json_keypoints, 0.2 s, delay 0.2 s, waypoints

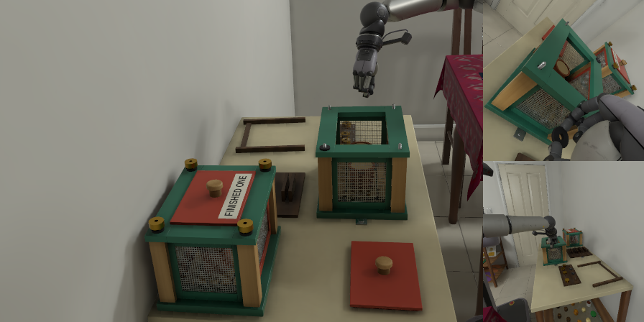R 444 -263 161, 0 -1 -100, 52 86 -1, 8, tips 15 24 90, 15 53 92, 6 37 56, -9 35 50. Base. Camera 826 1042 661, -3 -90 -44, -99 8 -9
{"arm": {"points": [444.7, -262.0, 281.3, 437.2, -274.7, 161.4, 451.8, -250.5, 161.2], "thumb": [14.9, 24.0, 90.1], "index": [15.2, 53.0, 91.8], "middle": [5.6, 36.6, 55.9], "ring": [-8.5, 34.8, 50.1]}, "base": [0.0, 0.0, 0.000]}

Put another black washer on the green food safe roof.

{"arm": {"points": [425.5, -208.1, 305.2, 421.5, -220.8, 185.2, 430.1, -195.9, 185.2], "thumb": [14.9, 25.3, 89.2], "index": [14.8, 49.8, 90.2], "middle": [5.6, 36.6, 55.8], "ring": [-8.5, 34.8, 50.0]}, "base": [0.1, 0.1, 0.000]}
